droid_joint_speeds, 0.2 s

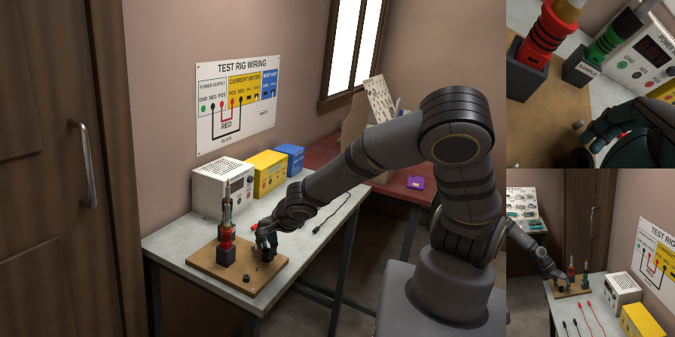R joints 110 -32 114 131 -8 12 64, 449 -21 41, 0 0 -100, 74 -68 1, 37, tips 13 14 104, 20 64 105, 5 65 105. Torso joints 461. Base. Camera 206 676 559, 36 -85 -38, -91 -40 5

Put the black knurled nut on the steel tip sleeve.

[0.00, 0.00, 0.00, 0.00, 0.00, 0.00, 0.00, 0.56, 0.001, 0.016, -0.001, 0.000, -0.013, 0.000, 0.000, -0.015, -0.001, 0.000, 0.000, 0.000, 0.00]
